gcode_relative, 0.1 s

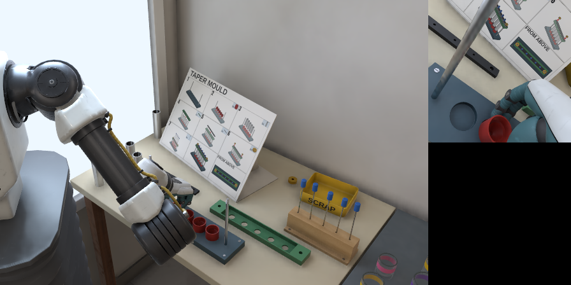R 203 -407 820, 0 0 -100, 66 -76 0, 31, tips 15 23 124, 23 68 126, 6 69 125, -10 43 56, -22 42 51. Base. Camera -787 -350 1729, 81 -14 -56, -16 -99 1

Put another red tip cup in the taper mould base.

G91 G1 X0.0 Y0.0 Z0.0 A0.0 B0.0 C0.0 S15.7
M100 (thumb) -1.1 -6.0 1.1
M100 (index) 0.9 2.3 0.1
M100 (middle) 0.0 2.0 0.0
